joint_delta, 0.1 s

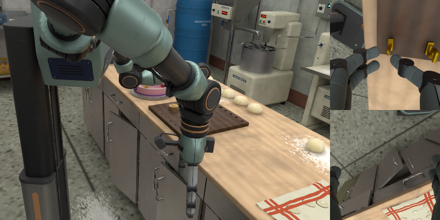R joints -28 119 130 -88 51 137, 359 -360 266, 0 0 -100, 0 100 0, 126, tips 0 -75 146, 12 74 147, -12 74 147. L joints 11 23 89 29 -110 -151, 433 354 92, -17 -10 -98, 87 45 -20, 15, tips 0 16 146, 12 -15 146, -12 -15 147. Torso joints 928. Base. Camera 274 -943 727, 3 91 -41, 100 -1 6

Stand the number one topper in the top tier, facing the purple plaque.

L497492476488524491501t500500500i500500500m500501500 B500500500
